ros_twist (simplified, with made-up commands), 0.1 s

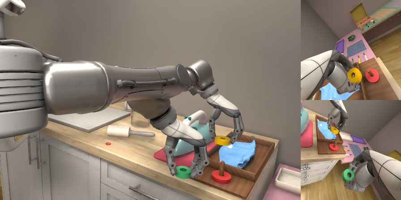R 587 -307 133, 1 0 -100, 100 0 1, 32, tips 14 25 134, 24 74 135, 7 73 135, -11 67 132. L 779 -119 139, 1 -1 -100, -87 50 -1, 43, tips 13 -19 134, 25 -79 136, 7 -78 136, -11 -71 131. Base. Camera 384 -895 471, 17 95 -25, 99 -16 5

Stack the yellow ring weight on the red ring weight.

right_twist: {linear: {x: 0.000, y: 0.000, z: 0.000}, angular: {x: 0.00, y: 0.00, z: 0.00}}
right_gripper: {position: 0.017}
right_thumb: {thumb_x: -0.010, thumb_y: 0.000, thumb_z: 0.000}
right_index: {index_x: 0.000, index_y: 0.000, index_z: 0.000}
right_middle: {middle_x: 0.000, middle_y: 0.000, middle_z: 0.000}
right_ring: {ring_x: 0.000, ring_y: 0.000, ring_z: 0.000}
left_twist: {linear: {x: -0.019, y: -0.065, z: -0.015}, angular: {x: 0.00, y: 0.00, z: 0.00}}
left_gripper: {position: 0.028}
left_thumb: {thumb_x: 0.000, thumb_y: 0.000, thumb_z: 0.000}
left_index: {index_x: 0.000, index_y: 0.000, index_z: 0.000}
left_middle: {middle_x: 0.000, middle_y: 0.000, middle_z: 0.000}
left_ring: {ring_x: 0.000, ring_y: 0.000, ring_z: 0.000}
cmd_vel: {linear: {x: 0.000, y: 0.000}, angular: {z: 0.00}}
